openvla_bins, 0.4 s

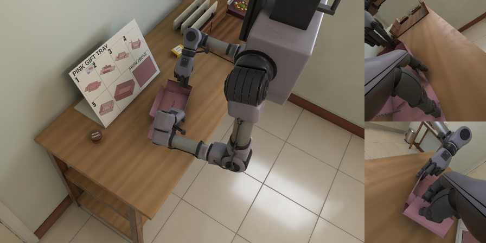R 14 -177 1592, -9 61 79, -26 75 -61, 1, tips 13 37 124, 21 53 124, 5 52 124, -12 42 56, -28 39 52. L -20 25 1526, -3 53 85, -41 76 -50, 87, tips 14 5 125, 25 -93 128, 5 -99 123, -11 -41 62, -27 -38 56. Base. Camera 1292, 7 -56 -82

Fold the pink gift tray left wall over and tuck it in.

133 100 126 102 121 131 0 126 115 133 128 134 130 128 135 131 128 128 128 128 128 128 128 128 128 128 128 128 224 127 126 128 128 128 128 128 129 128 128 128 129 128 128 129 128 128 128
